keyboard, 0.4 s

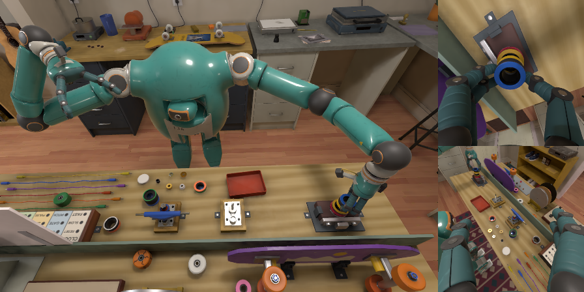R -374 329 489, 66 53 -53, -57 -10 -81, 126, tips 0 -75 146, 12 74 147, -12 74 147. L 397 628 311, 1 100 1, 52 -1 86, 38, tips 0 27 145, 12 -29 147, -12 -26 146. Base. Camera 1543, -3 74 67, 100 4 0

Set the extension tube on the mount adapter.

L> a1 f14 w1 x15
